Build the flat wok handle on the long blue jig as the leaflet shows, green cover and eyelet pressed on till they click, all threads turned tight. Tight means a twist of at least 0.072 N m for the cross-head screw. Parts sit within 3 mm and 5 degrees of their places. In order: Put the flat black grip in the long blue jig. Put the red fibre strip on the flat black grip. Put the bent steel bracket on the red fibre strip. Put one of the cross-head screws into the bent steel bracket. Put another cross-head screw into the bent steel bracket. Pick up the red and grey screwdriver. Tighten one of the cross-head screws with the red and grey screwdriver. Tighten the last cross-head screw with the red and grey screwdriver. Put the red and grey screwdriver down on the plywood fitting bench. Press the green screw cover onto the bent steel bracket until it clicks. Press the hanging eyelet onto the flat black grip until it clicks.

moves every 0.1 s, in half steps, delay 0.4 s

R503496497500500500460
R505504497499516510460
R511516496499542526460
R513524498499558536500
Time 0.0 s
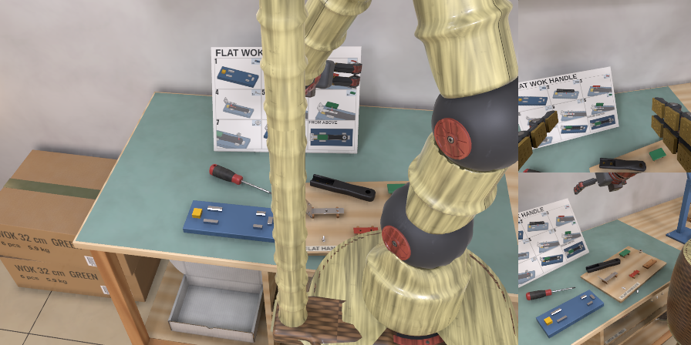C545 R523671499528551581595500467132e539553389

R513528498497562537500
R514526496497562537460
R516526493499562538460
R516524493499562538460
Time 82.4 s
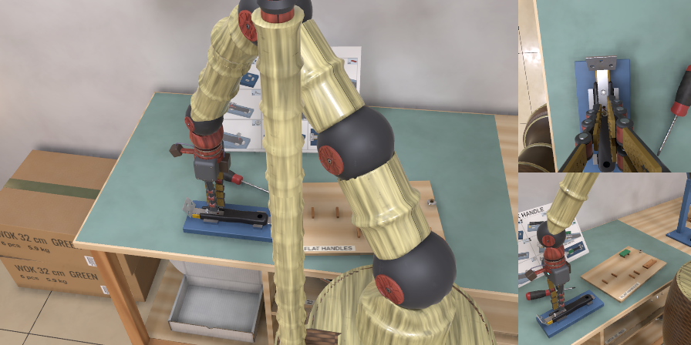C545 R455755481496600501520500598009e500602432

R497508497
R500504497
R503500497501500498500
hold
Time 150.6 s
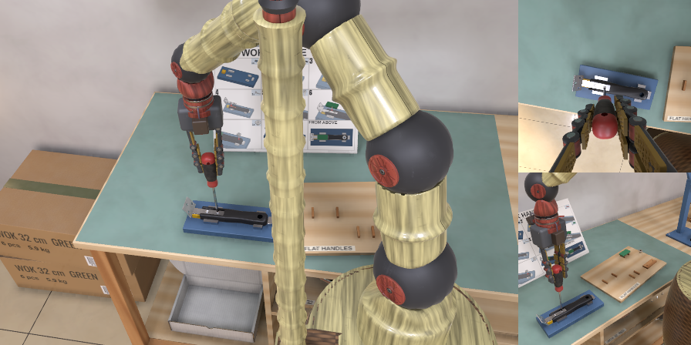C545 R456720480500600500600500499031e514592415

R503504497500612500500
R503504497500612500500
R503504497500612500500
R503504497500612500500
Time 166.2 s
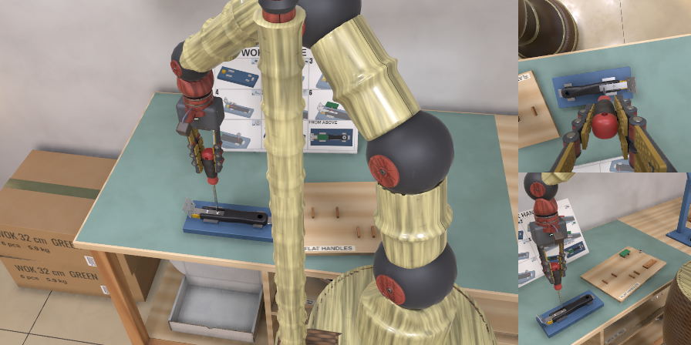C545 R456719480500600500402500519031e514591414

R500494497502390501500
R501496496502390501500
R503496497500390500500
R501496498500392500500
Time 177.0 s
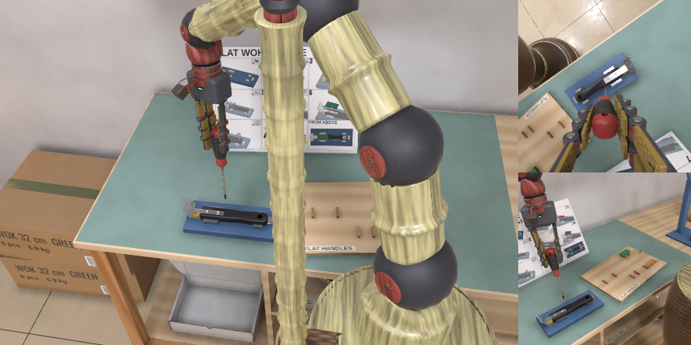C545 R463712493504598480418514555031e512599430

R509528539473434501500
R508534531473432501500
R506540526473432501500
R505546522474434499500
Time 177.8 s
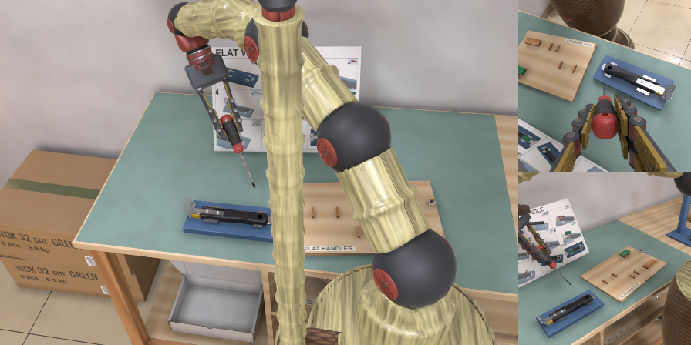C545 R467720512533585459410516461031e498628455

R504546498490472499500
R496544502
R488542505499496502500
R482536509
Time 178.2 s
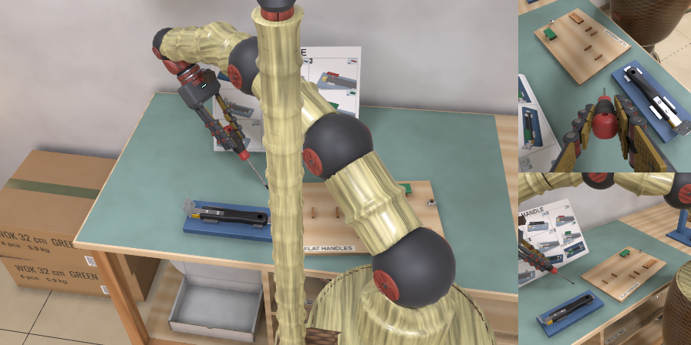C545 R468732515552577463438504421031e490643459

R478538510
R478542510
R481544510
R484546507
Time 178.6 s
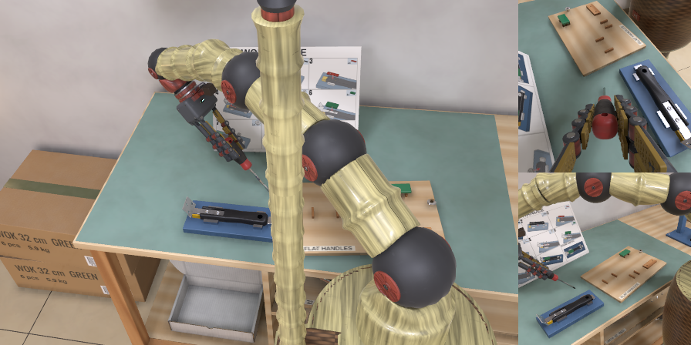C545 R466743517556575466449499414031e486654460

R484546507
R488546505
R489546504
R494536500
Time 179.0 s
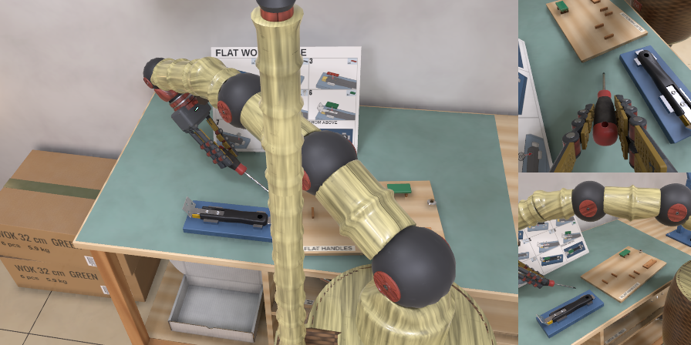C545 R462751519556575466449499414032e483665462

R501524496
R505508494
hold
hold
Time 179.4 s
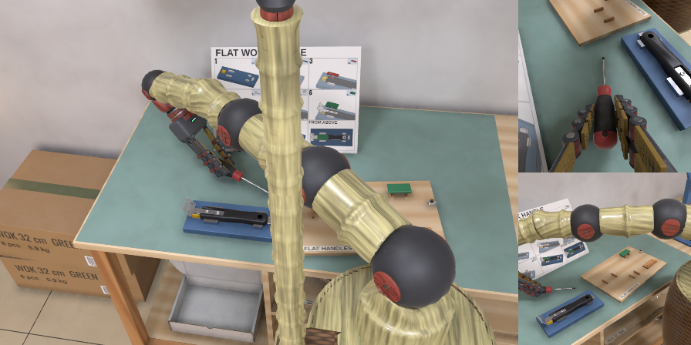C545 R458761522556575466449499414031e481682464

hold
hold
hold
R505496491
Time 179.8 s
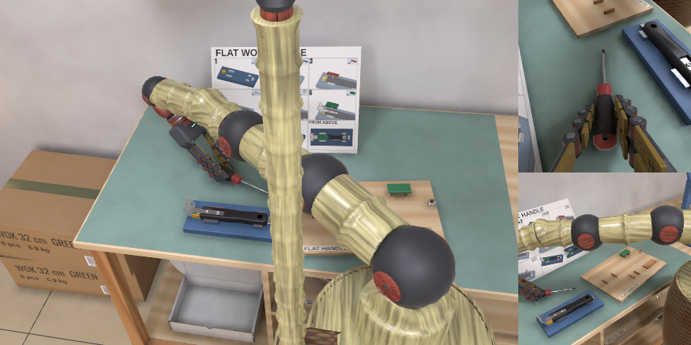C545 R458765522556576466449499414031e481686464

R509496489
hold
hold
hold
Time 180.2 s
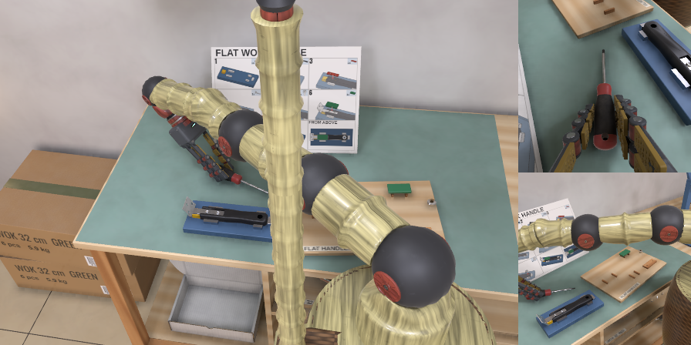C545 R458765522556575466449499414031e481687464

hold
R504496493502500501517
hold
hold
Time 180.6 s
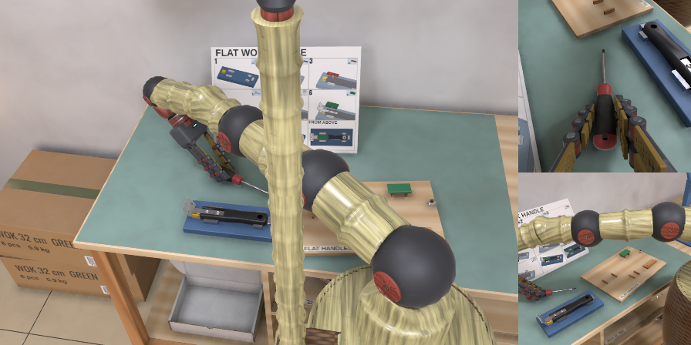C545 R458765521556576466449499414031e481684464

R505496494500500500500
hold
hold
hold
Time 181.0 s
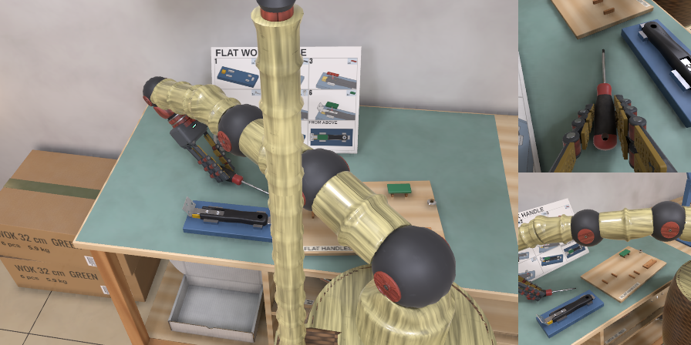C545 R458765521556576467449500414031e481683463

hold
hold
hold
R505462494
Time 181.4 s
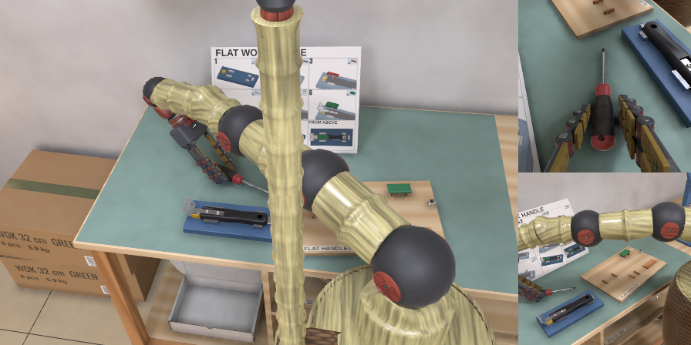C545 R458765521556576466449500414048e481684463

R506432492
R519420493502498504500
R540438487502496507500
R560458485505494510500
R572476483504492511500
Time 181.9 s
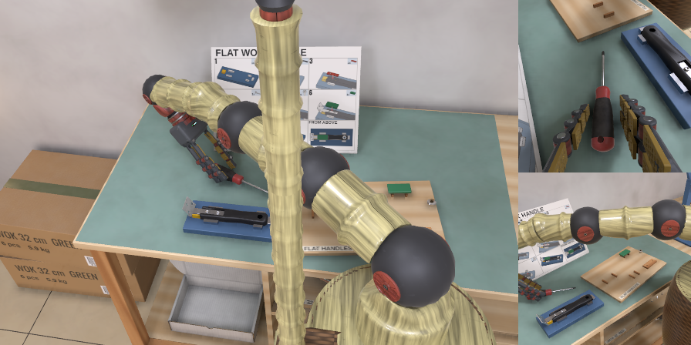C545 R458761521556575466449500414048e481681463

R579484481502490513500
R592482478504490517500
R606480474506488518500
R615480472506486521500
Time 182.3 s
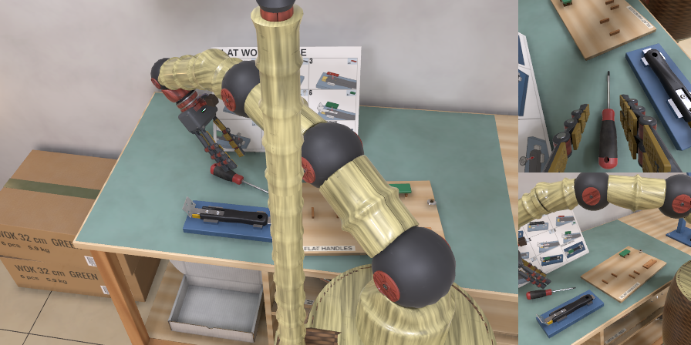C545 R470750518553580471453499412048e489650460

R614482471506486521500
R614484473504488519500
R614488473506488518500
R614492473506488518500
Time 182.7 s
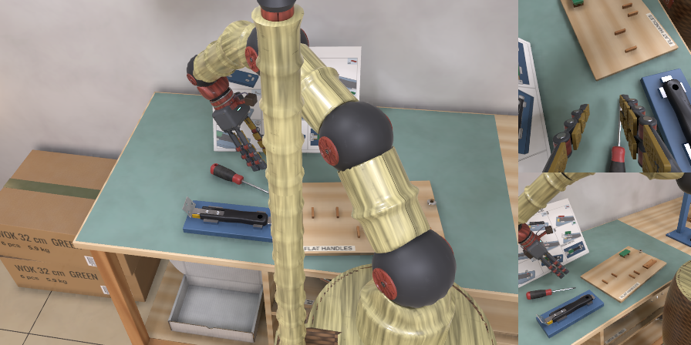C545 R492748513544587479462496408048e504626453

R613494472506486518500
R613496472506486518500
R614500471506488518500
R615502472506488518500
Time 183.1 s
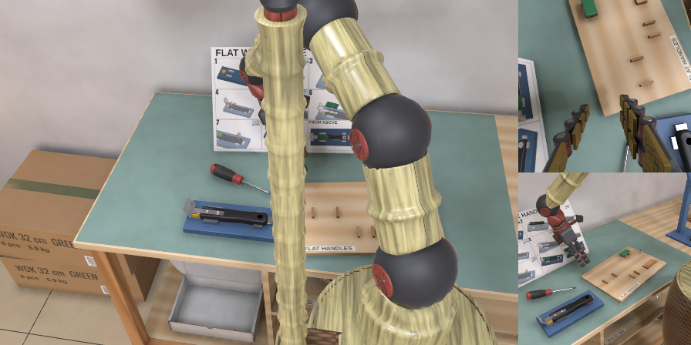C545 R514746509533593485471496405048e518613447

R614504473506486518500
R614506473506486518500
R613508472506488518500
R610510472506488518500
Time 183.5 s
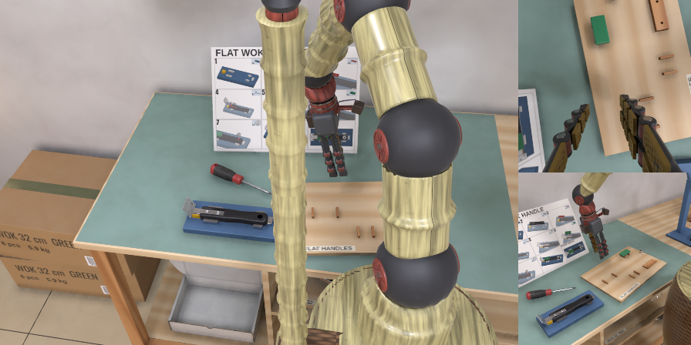C545 R538747503520598492481496402048e535603439

R599512476506488515500
R565526485504492508500
R531538492500496503500
R508530496500498500500
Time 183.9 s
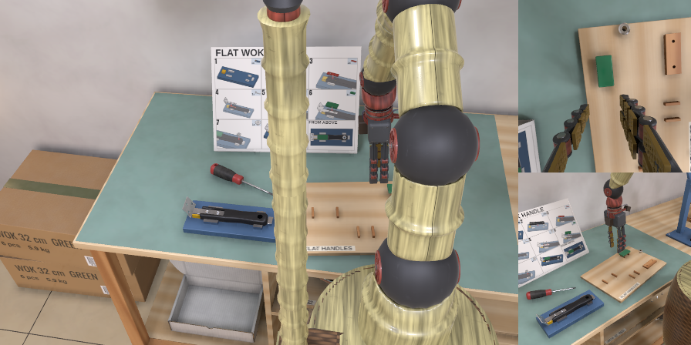C545 R566749497504600498492499400048e556599433

hold
hold
hold
hold
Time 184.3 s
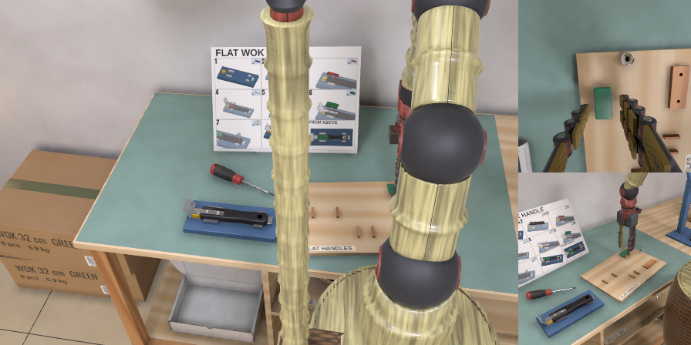C545 R575756495499600500496500400048e563602435

hold
R500498500
R497498503
R497498503
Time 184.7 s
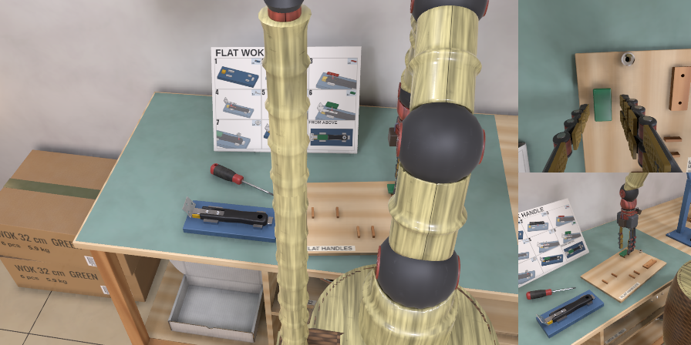C545 R575756495500600500496500400048e562602435

hold
hold
R501508498
R503520497
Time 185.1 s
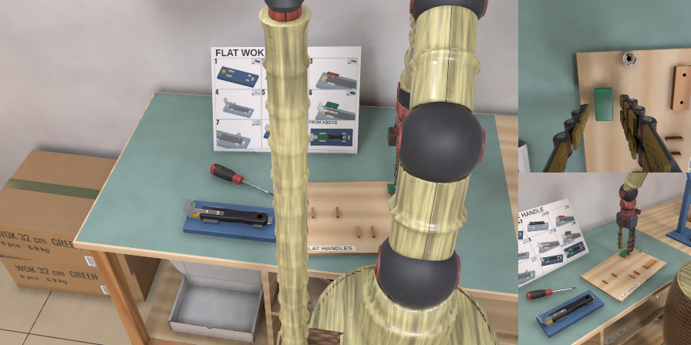C545 R574756496500600500496500400048e562602436

R503522497
R503514497
R501506498
hold
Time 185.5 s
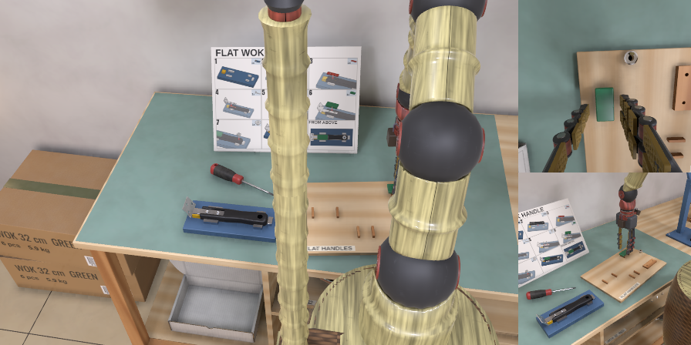C545 R574758496500600500496500400048e562603436

hold
hold
hold
hold
